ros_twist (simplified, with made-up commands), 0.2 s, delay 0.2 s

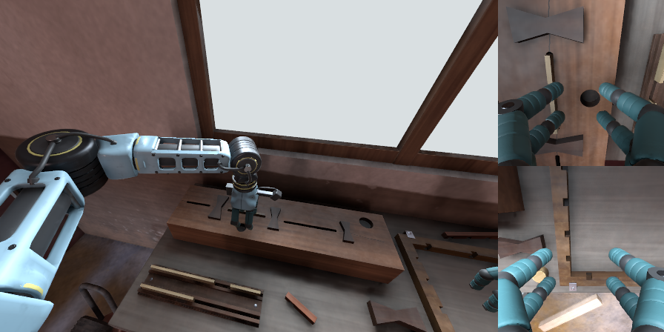R 359 -451 159, 0 1 -100, 1 -100 -1, 60, tips 19 -38 131, 19 38 131, -19 38 131, -19 -38 131. L 463 94 129, 2 -1 -100, -100 1 -2, 37, tips 19 27 130, 19 -27 131, -19 -27 131, -19 27 131. Base. Head 12 39. Camera 137 16 590, 76 16 -63, 21 -98 0

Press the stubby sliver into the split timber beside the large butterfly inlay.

right_twist: {linear: {x: 0.000, y: 0.000, z: 0.000}, angular: {x: 0.00, y: 0.00, z: 0.00}}
right_gripper: {position: 0.060}
right_thumb: {thumb_x: 0.000, thumb_y: 0.000, thumb_z: 0.000}
right_index: {index_x: 0.000, index_y: 0.000, index_z: 0.000}
right_middle: {middle_x: 0.000, middle_y: 0.000, middle_z: 0.000}
right_ring: {ring_x: 0.000, ring_y: 0.000, ring_z: 0.000}
left_twist: {linear: {x: -0.215, y: -0.044, z: -0.074}, angular: {x: 0.03, y: 0.04, z: 0.00}}
left_gripper: {position: 0.039}
left_thumb: {thumb_x: 0.000, thumb_y: 0.000, thumb_z: 0.000}
left_index: {index_x: 0.000, index_y: 0.000, index_z: 0.000}
left_middle: {middle_x: 0.000, middle_y: 0.000, middle_z: 0.000}
left_ring: {ring_x: 0.000, ring_y: 0.000, ring_z: 0.000}
cmd_vel: {linear: {x: 0.000, y: 0.000}, angular: {z: 0.00}}
head: {pan: 0.00, tilt: 0.00}
